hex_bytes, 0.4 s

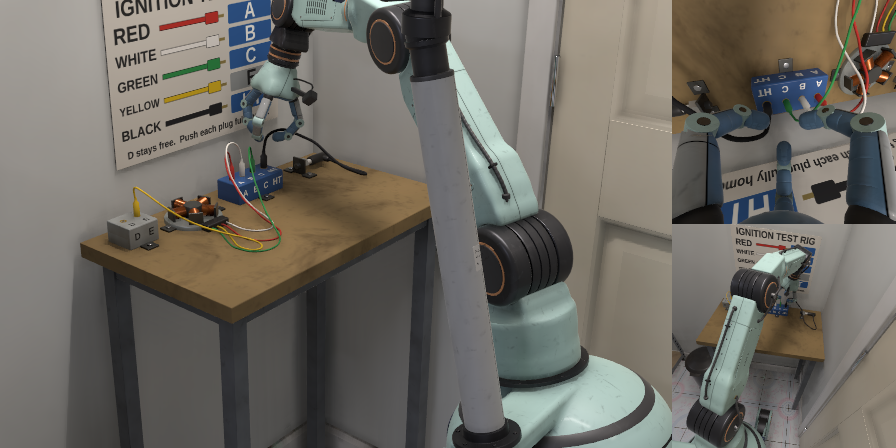R -136 573 1736, -27 96 -5, -92 -27 -27, 36, tips 0 -26 133, 23 13 133, -22 13 133. Base. Camera 1480, 0 40 92, 100 -1 0

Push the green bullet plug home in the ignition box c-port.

90771053E8114F37B8BE9800800800800800800800800800800800800
